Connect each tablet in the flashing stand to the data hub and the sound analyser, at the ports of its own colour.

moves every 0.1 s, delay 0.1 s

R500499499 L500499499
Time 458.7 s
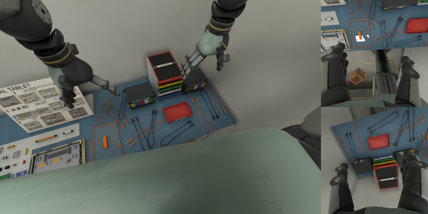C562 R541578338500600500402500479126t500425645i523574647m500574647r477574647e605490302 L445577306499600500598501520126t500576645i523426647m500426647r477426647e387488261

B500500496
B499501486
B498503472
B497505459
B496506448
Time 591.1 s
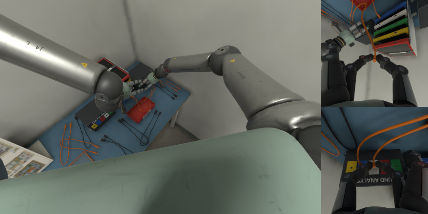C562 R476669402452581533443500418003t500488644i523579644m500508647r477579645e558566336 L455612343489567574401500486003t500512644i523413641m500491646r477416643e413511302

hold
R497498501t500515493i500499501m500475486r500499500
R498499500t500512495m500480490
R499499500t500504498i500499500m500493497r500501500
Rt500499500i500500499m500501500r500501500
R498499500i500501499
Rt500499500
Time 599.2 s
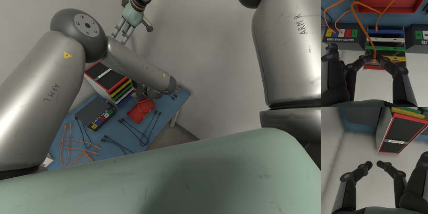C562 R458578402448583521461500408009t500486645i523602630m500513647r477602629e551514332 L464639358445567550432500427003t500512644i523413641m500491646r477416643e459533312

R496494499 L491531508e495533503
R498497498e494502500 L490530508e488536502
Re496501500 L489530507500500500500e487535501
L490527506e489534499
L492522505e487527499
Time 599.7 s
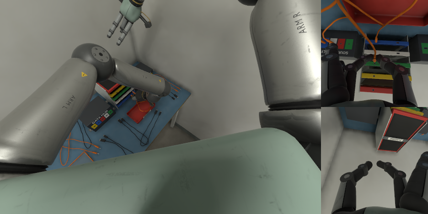C562 R457576402448583521462500407009t500486645i523602630m500513647r477602629e549512331 L459656363444567549434500425003t500512644i523413641m500491646r477416643e456551313

L494515503e492517499
L497507500
L499500499501500500500
hold
hold
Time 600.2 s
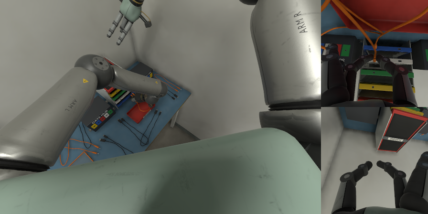C562 R457575402448583521462500407009t500486645i523602630m500513647r477602629e549512331 L457662364444566549434500425003t500512644i523413641m500491646r477416643e453559313

L500499499
hold
R499499498
R499499498
L499499498
hold
L499499499
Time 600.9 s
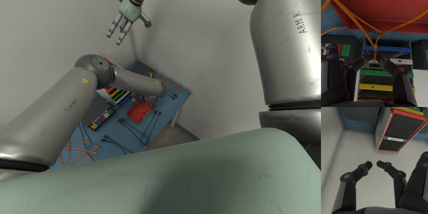C562 R456575402448583521462500407009t500486645i523602630m500513647r477602629e549512331 L457662364444567549434500425003t500512644i523413641m500491646r477416643e453559313

hold
L499499500
L497499501502500502500e501509498
L496498501503499504500e502512497
L495499501504499504500e503513497
L496499501503500503500e502509498
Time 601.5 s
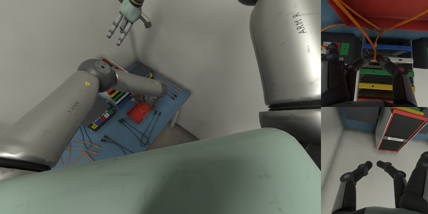C562 R456576402448583521462500407009t500486645i523602630m500513647r477602629e549512331 L456662365441563551435500424003t500512644i523413641m500491646r477416643e453562312

L496499501
L497499501
L497499501
L496499501
L496499501
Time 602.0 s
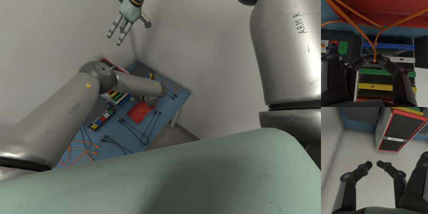C562 R456576402448583521462500407009t500486645i523602630m500513647r477602629e549512331 L454662367440561552435500424003t500512644i523413641m500491646r477416643e453563312

L496500501
L496499502
L496499501
L498499500
hold
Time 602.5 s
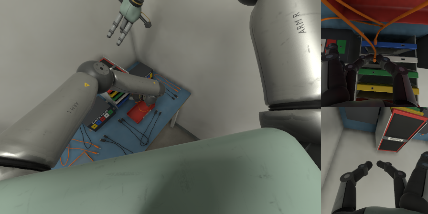C562 R456576402448583521462500407009t500486645i523602630m500513647r477602629e549512331 L452662368440561552435500424003t500512644i523413641m500491646r477416643e452563312

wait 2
L497499500
L495499501
L494499502
L495499502
L495498502
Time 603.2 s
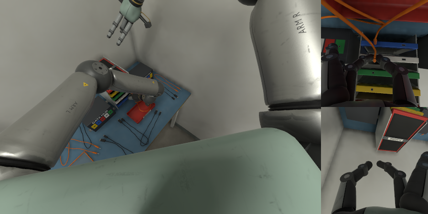C562 R456576402448583521462500407009t500486645i523602630m500513647r477602629e549512331 L451662369440561552434500424003t500512644i523413641m500491646r477416643e451563312

hold
hold
hold
L497499501t500485493m500523488
L498498500t500488495m500518492r500496498
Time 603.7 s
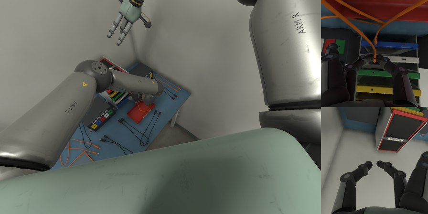C562 R456576402448583521462500407009t500486645i523602630m500513647r477602629e548512331 L450662369440561552434500425003t500512644i523413641m500491646r477416643e450563313

Lt500496499m500506498r500499499
Lt500501500m500499500r500501500
Lr500501501
Lt500501500r500503502
Lt500501500m500500499
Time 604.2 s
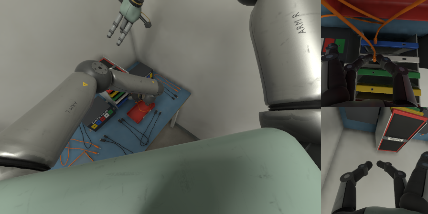C562 R456576402448583521462500407009t500486645i523602630m500513647r477602629e548512331 L450662369440561552435500424006t500513644i523413641m500489647r477416643e450563312

Lt500503500i500497498m500497500r500497499
Lm500497500r500495497
hold
L501497497t500501500i500493495r500493495
L503494496t500499500i500487490m500501500r500484487
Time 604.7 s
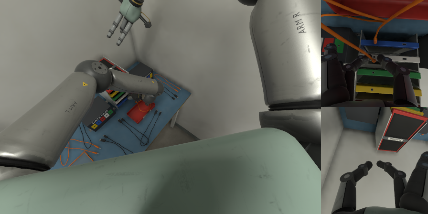C562 R456576402448583521462500407009t500486645i523602630m500513647r477602629e549512331 L450662369440561552435500424011t500516645i523410639m500486646r477413642e451563312

L506492494497500496500t500496500m500505500r500485488
L509492492493500492500
L511493490492500491500t500496500m500505500
L513497487491500490500t500501500m500501499
L510502490491500489500t500495498i500500499m500510496r500497498
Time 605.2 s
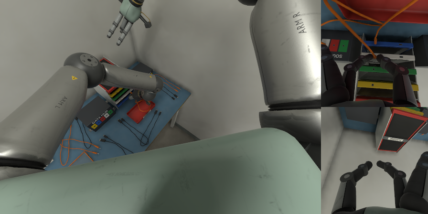C562 R456576402448583521462500407009t500486645i523602630m500513647r477602629e549512331 L454659366446570547435500424006t500513645i523399631m500489647r477401633e445557313

L505505494491499490500t500488494i500503502m500519490r500501501
L501507498494499493500t500484492i500506505m500524487r500505504
L499508500i500506505m500522488r500507505
L496505502t500484493i500505503r500507505
L495501503i500504503r500507505
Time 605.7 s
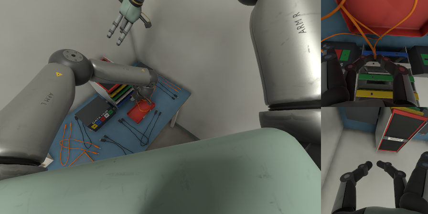C562 R457576402448583521462500407009t500486645i523602630m500513647r477602629e549512331 L458662363457582537435500424003t500512644i523406637m500492645r477404635e438556313

L493499503r500507504
L492498503i500505503r500507504
L492498504i500502501r500506504
L492498504r500507504
L492498504i500502501e497498500
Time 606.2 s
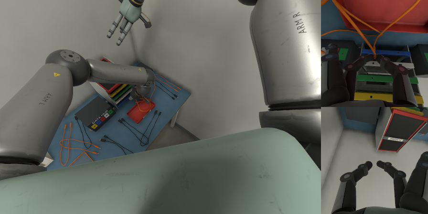C562 R456576402448583521462500407009t500486645i523602630m500513647r477602629e549512331 L454663366457582537435500424002t500512644i523413641m500492645r477414641e436556313

L492498504i500504502r500502501e497498500
L495499502r500501500e499499500
Li500504502r500501500
L500500499i500504502
L501501498i500504502r500503501
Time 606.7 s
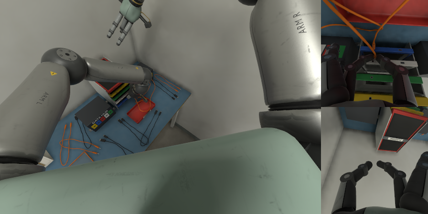C562 R457576402448583521462500407009t500486645i523602630m500513647r477602629e549512331 L451662368457582537435500424002t500512644i523416642m500492645r477419644e435554313

L508500493
L514498490
L512498492i500502501
hold
hold
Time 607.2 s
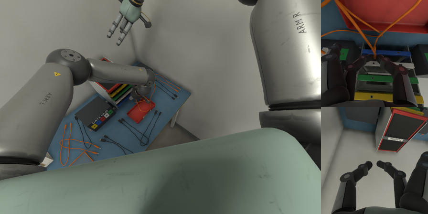C562 R457576402448583521462500407009t500486645i523602630m500513647r477602629e549512331 L455663365457582537435500424002t500512644i523420644m500492645r477422645e437555313

hold
R501505496501495499500 L500499499501500501500
R503511492502489498500 L501499498502500502500
R506517489502483498500 L502499497502500502500
R508523486503477498500 L503498497503500503500
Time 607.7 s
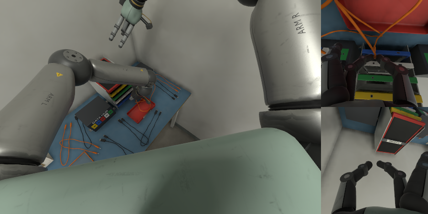C562 R457578401448583518470502405009t500486645i523602630m500513647r477602629e550513332 L455663365456581538435500424002t500512644i523421645m500492645r477422645e438556314

R510531484504471498500 L503499496503500504500
R510534482504466499500 L504500496504499505500
R510536480505464501500 L504500496504499505500
R511538479505463502500 L504499496504499505500
R512539479505463504500 L503499496504499505500
